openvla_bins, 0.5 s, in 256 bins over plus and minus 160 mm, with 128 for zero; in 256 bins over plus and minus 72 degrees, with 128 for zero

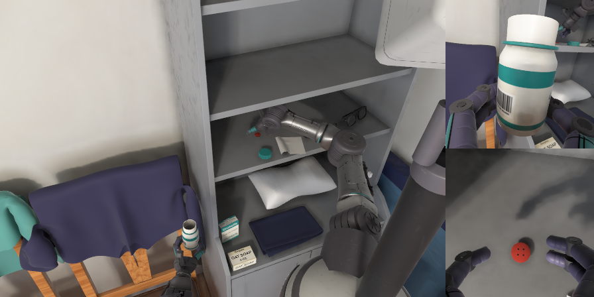R 119 -68 1124, -21 17 96, 87 -41 26, 47, tips 0 -31 86, 8 28 86, -8 28 86. L -87 244 866, 9 -64 76, 99 3 -10, 33, tips 0 24 95, 8 -19 96, -8 -19 96. Camera 1798, -4 -77 -64

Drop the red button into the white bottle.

128 131 132 121 130 126 104 128 131 128 128 126 128 128 127 128 128 128 128 128 128 128 55 128 128 128 128 128 128 128 128 127
